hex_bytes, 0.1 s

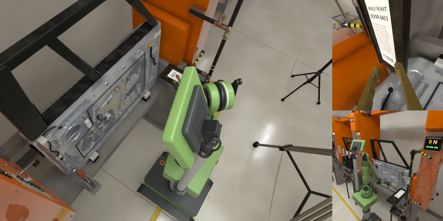R 200 1283 1020, -8 51 85, -31 80 -51, 34. Camera 1417, 9 86 50, 100 -10 0

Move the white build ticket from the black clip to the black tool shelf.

7967BD764800800800A55
